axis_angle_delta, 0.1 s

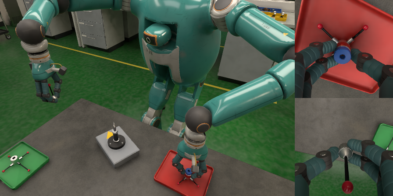R 581 -157 207, 0 0 -100, 90 44 0, 10, tips 0 -14 145, 12 13 146, -12 13 145. L 445 337 31, 1 0 -100, 48 -88 0, 13, tips 0 16 145, 12 -18 146, -12 -12 146. Base. Camera 826 458 613, -64 -49 -59, -60 80 -1

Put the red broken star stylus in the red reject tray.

right position: 0.0 0.0 0.0; gripper: 0.0; thumb: 0.0 0.9 -0.4; index: 0.0 -0.7 -0.3; middle: 0.0 -0.8 -0.3
left position: 0.0 0.0 -0.2; rotation: -0.57 0.16 -0.81 0.1; gripper: 0.0; thumb: 0.0 -0.8 -0.3; index: 0.0 0.8 -0.2; middle: 0.0 0.7 -0.2
base: 0.0 0.0 0.0
